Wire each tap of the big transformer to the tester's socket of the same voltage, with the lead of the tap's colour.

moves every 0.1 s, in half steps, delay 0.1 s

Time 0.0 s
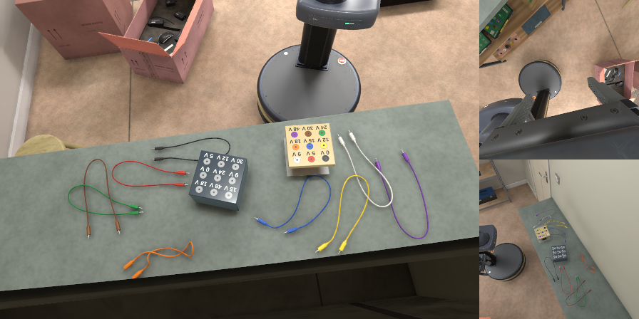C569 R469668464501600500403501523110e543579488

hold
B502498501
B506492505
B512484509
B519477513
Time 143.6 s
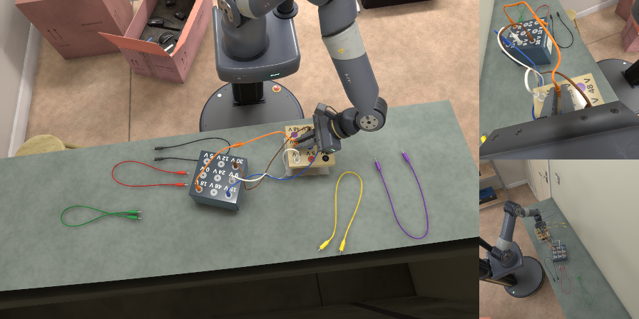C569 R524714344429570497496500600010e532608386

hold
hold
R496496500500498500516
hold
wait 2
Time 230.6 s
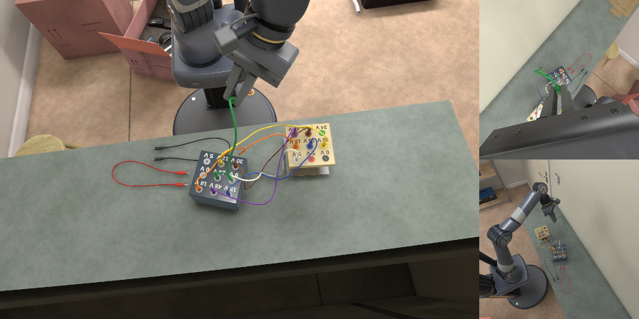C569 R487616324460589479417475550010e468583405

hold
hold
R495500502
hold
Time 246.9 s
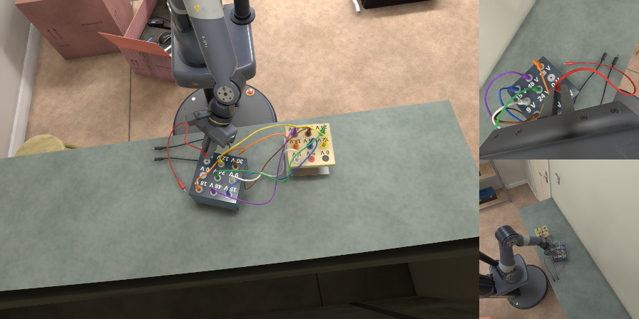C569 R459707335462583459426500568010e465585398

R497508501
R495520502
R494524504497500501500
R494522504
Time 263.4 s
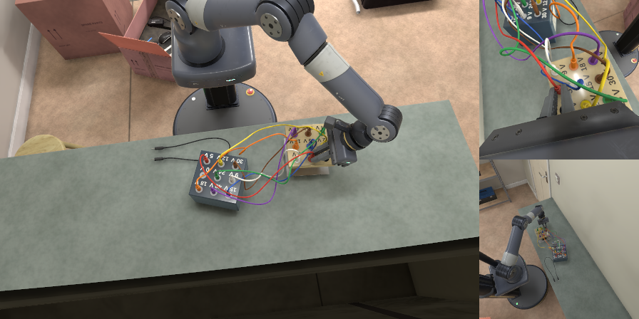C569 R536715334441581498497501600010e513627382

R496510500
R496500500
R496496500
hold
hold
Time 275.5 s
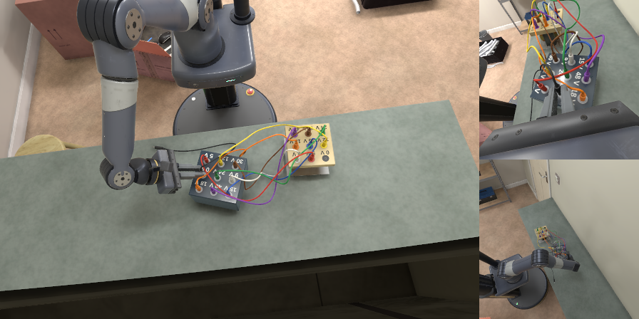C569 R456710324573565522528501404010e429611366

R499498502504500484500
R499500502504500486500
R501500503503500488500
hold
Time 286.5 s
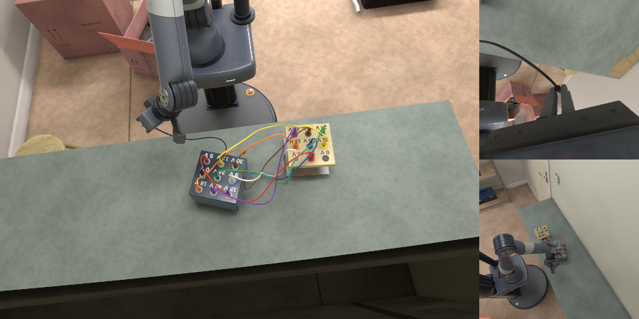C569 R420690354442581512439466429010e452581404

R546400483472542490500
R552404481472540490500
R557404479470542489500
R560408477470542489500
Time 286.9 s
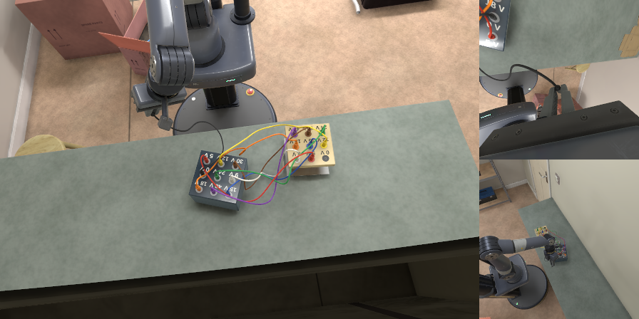C569 R431668350452587509418459460010e452578419

R564412477470540489500
R568416477470540489500
R577420476470542489500
R584430475470542489500
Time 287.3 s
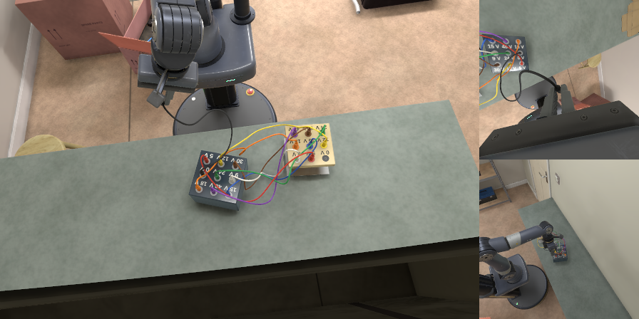C569 R445648345461592501408461498010e452577425

R597444476470542489500
R602462480470540489500
R608480481471540487500
R611494484471540487500
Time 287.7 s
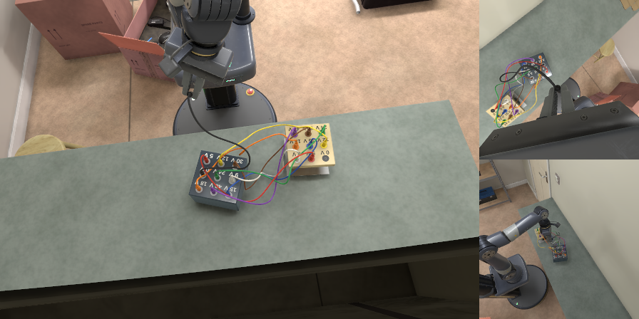C569 R466635340466594491411471535010e455577423

R612512487470540489500
R611526489468542489500
R611538490469542487500
R605546493471540487500
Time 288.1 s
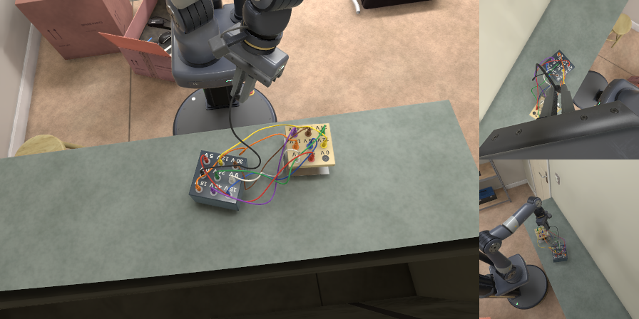C569 R491637337469593479425490566010e461579418

R602558491473536493500
R598566494477528499500
R588572496485518505500
R584582497490510509500
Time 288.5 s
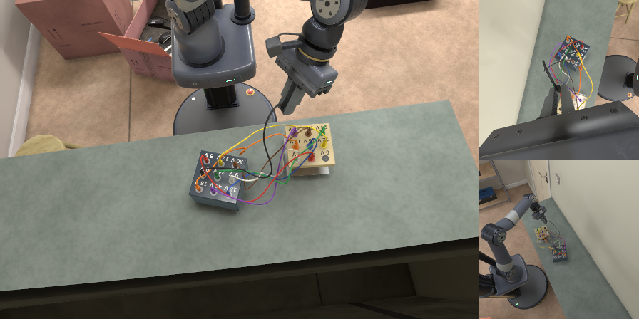C569 R514649335466589469445508583010e474583411

R573588496494502515500
R564594499497500518500
R558600501497500518500
R552600500497500516500
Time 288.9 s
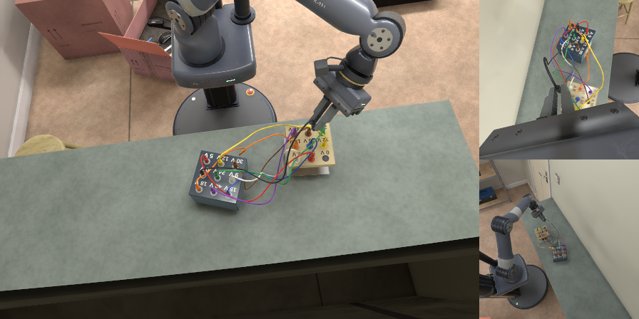C569 R531668334456583466448507585010e493594402

R550604500498500514500
R546606500499500513500
R535600500500498511500
R522588500499498506500
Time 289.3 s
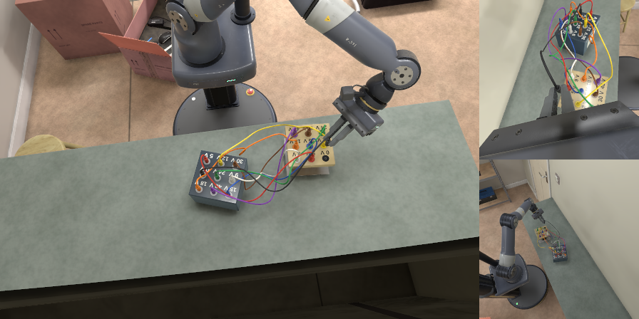C569 R543691334446576465448502585010e510611395

R508566501498500504500
R500542500
R497520501
hold
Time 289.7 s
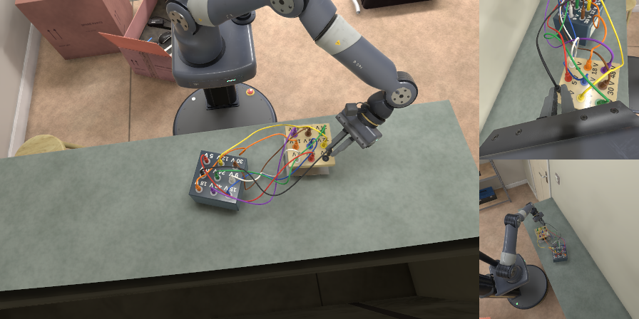C569 R546706334443574464447500585010e517622393

hold
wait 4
R496498500
hold
hold
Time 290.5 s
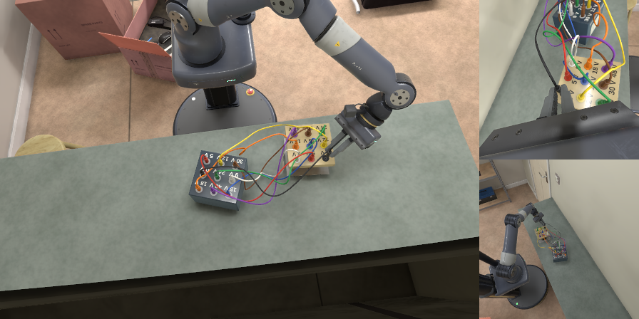C569 R546707334443574464447500585010e517622393

hold
R497510503
R496520505501500498500
R498522506
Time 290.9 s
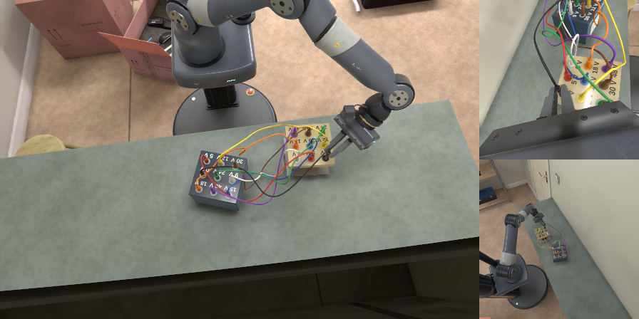C569 R546709334443574465447500585010e517622393

R498516504
R499514502
R497512501
hold
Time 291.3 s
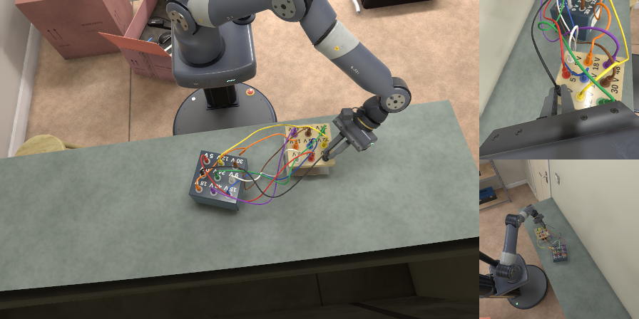C569 R546712335443574465447501585010e518623392

hold
hold
R497510501
R497514501
R497516501
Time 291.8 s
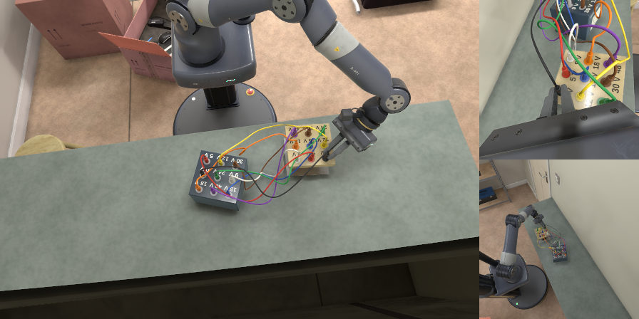C569 R546713335443574464447501585010e519624392

R497518501
hold
hold
hold
R496520500
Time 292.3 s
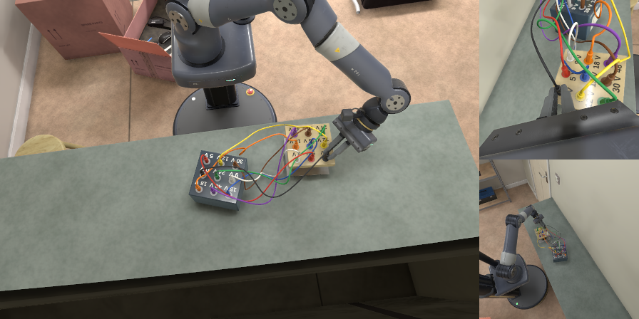C569 R546714335443573464448501585010e519625392

R496524500
R496526500
R496524500
hold
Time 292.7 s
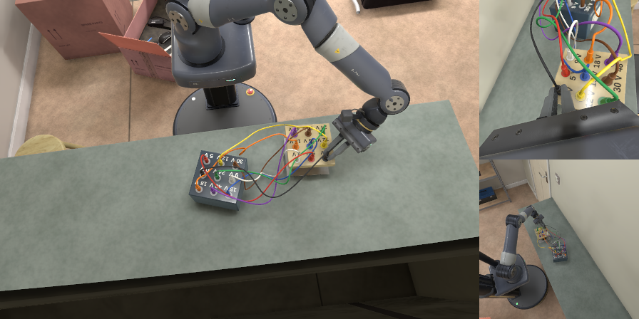C569 R546715335443573464448501585010e519626392

hold
R496510500
R496498500
R496496500
hold
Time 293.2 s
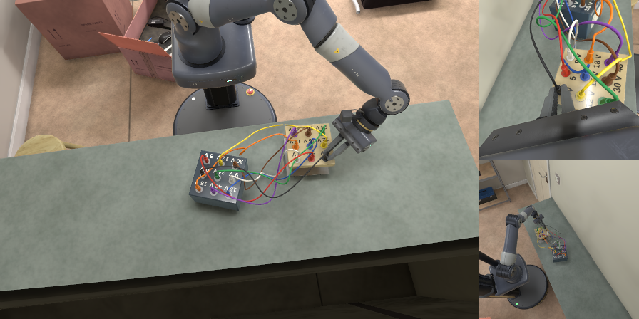C569 R546715335443574464447500585010e519625392

R497494501
hold
hold
R497494501500500500516
hold
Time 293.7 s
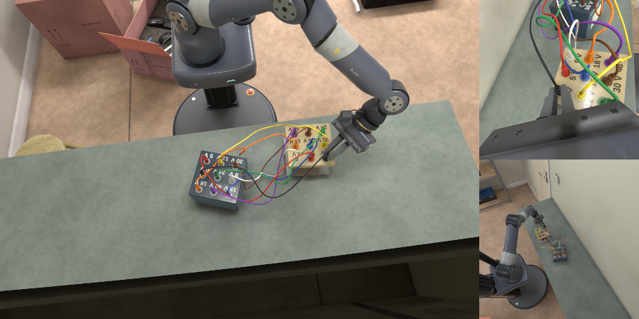C569 R546715335444575465447500585010e519625392

hold
hold
hold
hold
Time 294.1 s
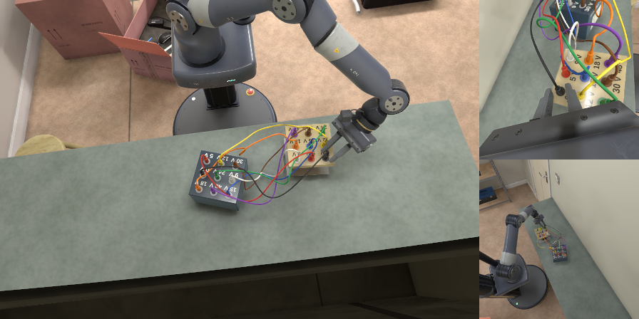C569 R546714334444575465447500585026e518624392

R503492503
R509480508
R516466513
R522454516
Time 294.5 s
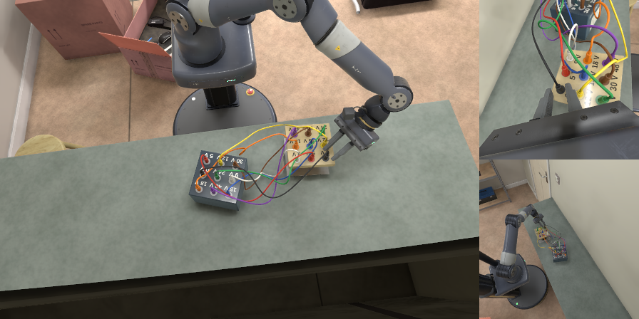C569 R548711335444575465447500585026e519624392

R515444511504500495500
R497436501508500486500
R475434487511500479540
R460436476515500474540
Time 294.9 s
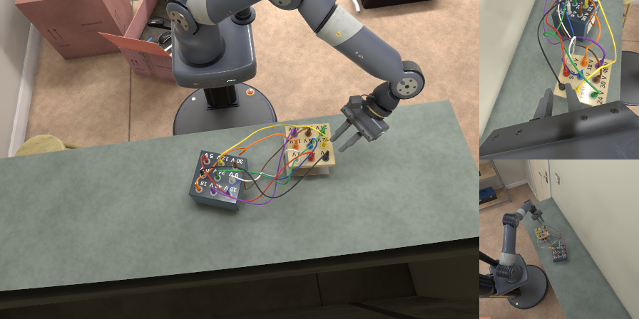C569 R549699336449580468447501585026e516618395

R453442472517500475540
R453444472517500475540
R461456479513500479540
R471466486509500484540
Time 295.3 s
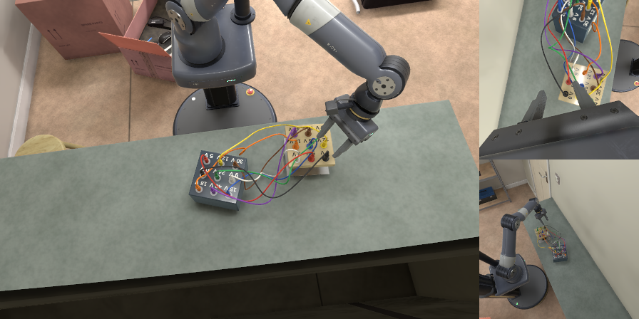C569 R540687331465591478447500585059e501604393

R483480493506500492540
R493492497502500496538
hold
hold
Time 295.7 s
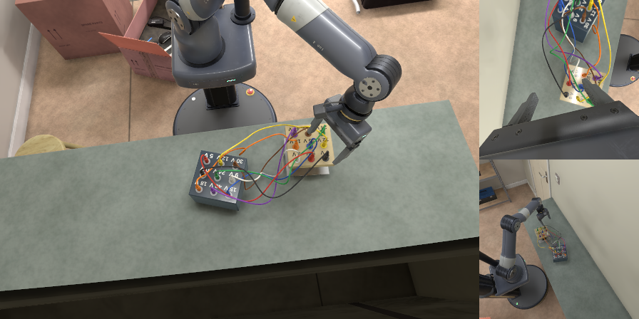C569 R537683329471594482447500585095e495600393

hold
hold
hold
hold
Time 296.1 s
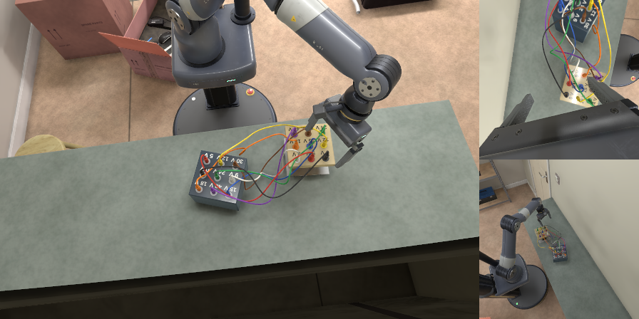C569 R537683329471594481447500585110e495600393

hold
hold
hold
hold
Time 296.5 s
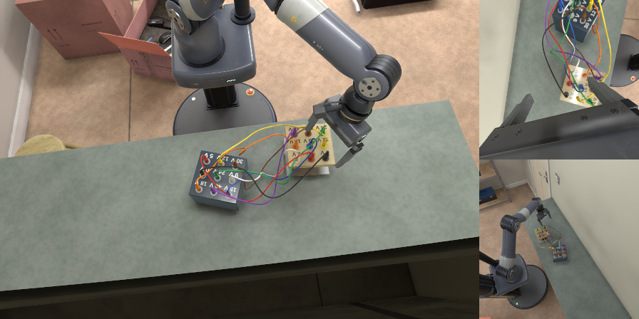C569 R537683329471594481447500585110e495600393

hold
hold
hold
hold
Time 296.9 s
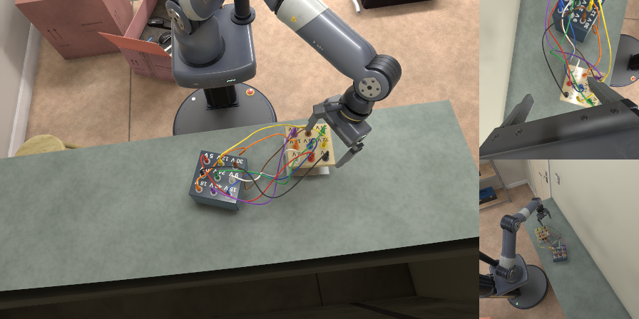C569 R537683329471594481447500585110e495600393

done
